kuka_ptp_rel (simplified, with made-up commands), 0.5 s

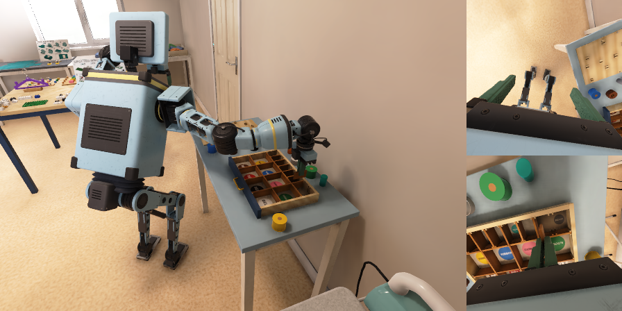R joints -50 56 97 59 80 -99 -12, 9 -834 107, 0 1 -100, -82 -58 -1, 4. L joints 152 17 -81 106 122 -98 94, 366 16 303, 0 0 -100, 0 -100 0, 110. Torso joints 325. Base. Camera -846 -826 720, 80 27 -54, 31 -95 -2

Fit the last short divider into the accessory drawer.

R: PTP_REL {A1 2.02, A2 3.03, A3 -3.41, A4 -9.23, A5 -0.69, A6 3.31, A7 -5.82}
R: GRIP(0.0)
